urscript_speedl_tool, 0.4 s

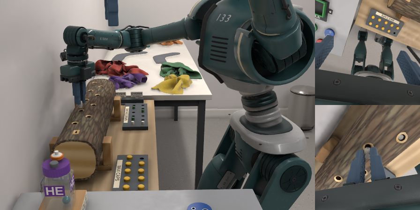R -256 387 1133, -1 100 -1, 57 1 82, 11. L -102 87 818, 0 100 0, -18 0 98, 110. Base. Camera 571, 0 34 94, 100 0 0

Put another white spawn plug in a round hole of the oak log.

speedl(in_tool([0.000, 0.001, 0.048, 0.00, 0.00, 0.00]), a=5) # right
rq_move(195) # right
speedl(in_tool([0.000, 0.000, 0.000, 0.00, 0.00, 0.00]), a=5) # left
rq_move(0) # left
set_base([0.000, 0.000, 0.000])
